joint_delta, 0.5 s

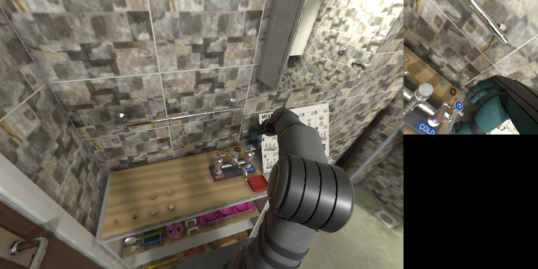R joints 49 7 13 102 24 40 -42, 460 -225 206, 0 0 -100, 99 -15 0, 46, tips 12 10 105, 20 68 106, 5 68 105. Torso joints 424. Camera 22 135 668, 75 -21 -63, -27 -96 0

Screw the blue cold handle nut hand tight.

R560461485512616653232499t500501500i501500500m500500500
